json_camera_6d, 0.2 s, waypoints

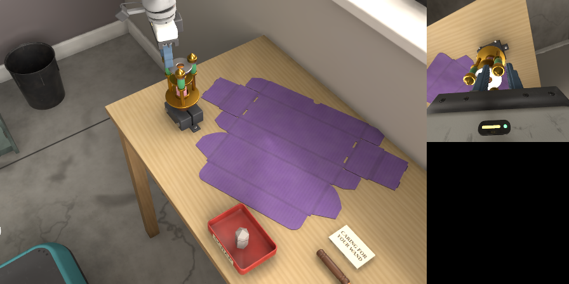R -116 -210 1095, 2 62 78, -30 -74 60, 31. Camera 926, -1 -62 -78
{"arm": {"position": [-0.116, -0.210, 1.095], "rotation": [-0.955, 0.242, -0.174, -0.298, -0.745, 0.597], "gripper": 0.031}}

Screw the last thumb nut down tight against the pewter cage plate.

{"arm": {"position": [-0.116, -0.210, 1.095], "rotation": [-0.999, 0.038, -0.017, -0.040, -0.785, 0.618], "gripper": 0.016}}
